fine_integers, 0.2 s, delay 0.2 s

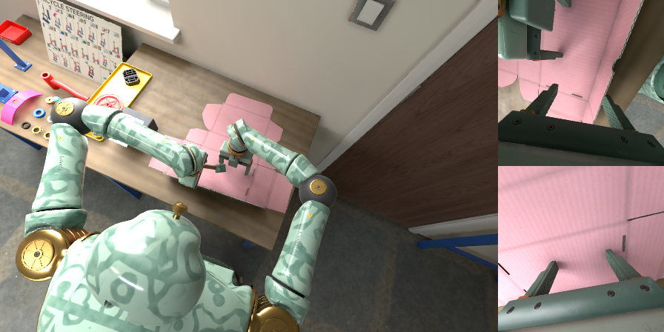R 528 -31 796, -17 0 -99, 0 -100 0, 89. L 443 69 866, 20 0 -98, -98 -1 -20, 83. Base. Camera 208 -102 1641, 38 2 -93, 30 -95 10
52755,-3051,79603,31302,-77,-2619,8944,44252,6924,86577,-21259,21092,-2091,8255,0,0,0

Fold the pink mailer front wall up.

52659,-3071,77967,31200,-32,-2819,9000,47144,6950,86214,-21213,21075,-2258,4999,-12,1,1
